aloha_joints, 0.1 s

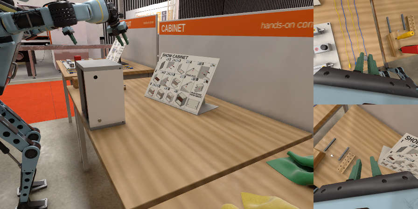R joints 124 38 -89 79 86 -67 -5, 684 -210 1083, 50 22 -84, 69 -69 23, 26. L joints 85 76 -39 116 88 -89 12, 475 386 1067, 38 -17 -91, -42 -91 -1, 12. Torso joints 429. Base. Camera 237 -1444 1139, 45 83 -33, 88 -48 1
[1.478, 1.327, -0.680, 2.028, 1.535, -1.551, 0.201, 0.11, 2.163, 0.669, -1.558, 1.386, 1.497, -1.162, -0.094, 0.24, 0.429, 0.000, 0.000, 0.000]

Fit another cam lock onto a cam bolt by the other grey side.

[1.485, 1.327, -0.676, 2.028, 1.539, -1.556, 0.201, 0.00, 2.122, 0.574, -1.589, 1.320, 1.548, -1.149, -0.209, 0.24, 0.427, 0.000, 0.000, 0.000]
